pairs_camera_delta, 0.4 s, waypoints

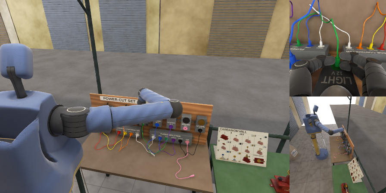R -16 267 1658, 5 81 58, -97 -10 22, 10, tips 0 -18 158, 15 14 160, -15 16 159. Base. Camera 1197, -1 -89 -46

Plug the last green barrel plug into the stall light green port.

position x=+0 y=+1 z=+0 rotation rx=-0.1 ry=+0.0 rz=-0.1 grip=+10 thumb thumb_x=+0 thumb_y=-4 thumb_z=+1 index index_x=+0 index_y=+7 index_z=+0 middle middle_x=+0 middle_y=+5 middle_z=+1 | base forward=+0 left=+0 turn_left=+0.0
